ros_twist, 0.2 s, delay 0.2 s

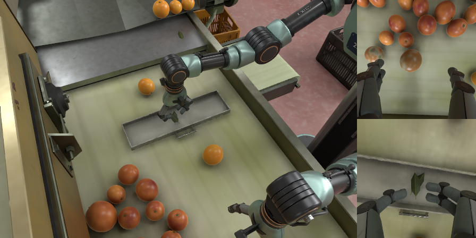R 675 -254 30, 0 -1 -100, -98 -21 0, 34, tips 0 -26 130, 12 25 131, -12 25 131. L 702 238 156, 16 0 -99, 0 -100 0, 126, tips 0 75 145, 12 -74 147, -12 -74 147. Camera 923 312 874, -24 -52 -82, -91 42 0

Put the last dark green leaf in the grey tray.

right_twist: {linear: {x: -0.028, y: -0.095, z: 0.117}, angular: {x: 0.07, y: 0.04, z: 0.50}}
right_gripper: {position: 0.034}
right_thumb: {thumb_x: 0.000, thumb_y: 0.000, thumb_z: 0.000}
right_index: {index_x: 0.000, index_y: 0.000, index_z: 0.000}
right_middle: {middle_x: 0.000, middle_y: 0.000, middle_z: 0.000}
left_twist: {linear: {x: 0.000, y: 0.000, z: 0.000}, angular: {x: 0.00, y: 0.00, z: 0.00}}
left_gripper: {position: 0.126}
left_thumb: {thumb_x: 0.000, thumb_y: 0.000, thumb_z: 0.000}
left_index: {index_x: 0.000, index_y: 0.000, index_z: 0.000}
left_middle: {middle_x: 0.000, middle_y: 0.000, middle_z: 0.000}
